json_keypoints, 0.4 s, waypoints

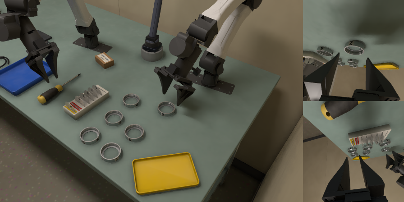R 453 -149 127, 14 63 -76, -97 22 0, 30. L 268 221 51, 53 -25 -81, 41 91 -1, 73. Camera 899 461 667, -65 -33 -69, -47 88 1
{"right": {"points": [436.0, -225.6, 218.5, 477.5, -155.0, 127.3, 428.8, -143.9, 127.4]}, "left": {"points": [204.4, 251.5, 147.6, 287.3, 263.6, 50.1, 249.6, 179.1, 51.5]}}

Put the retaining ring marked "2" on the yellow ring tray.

{"right": {"points": [436.1, -225.6, 218.3, 477.5, -154.9, 127.1, 428.8, -143.8, 127.2]}, "left": {"points": [222.3, 244.6, 112.8, 304.3, 257.4, 14.5, 267.2, 172.7, 16.0]}}
